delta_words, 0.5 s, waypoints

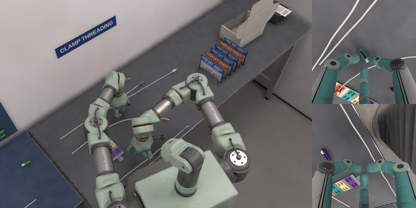R -42 1299 686, -3 100 4, -34 2 -94, 13, tips 0 -14 132, 13 8 133, -13 7 133. L -162 1334 931, 1 100 0, 91 -1 41, 24, tips 0 20 147, 17 -10 146, -18 -10 147. Base. Camera 1368, 1 81 59, 100 -2 0

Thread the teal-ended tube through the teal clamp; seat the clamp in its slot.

R right 0 close 1t500500500i499500500m500500500 L down 18 ccw 1 open 1t500500500i500500501m500500500 B500500500
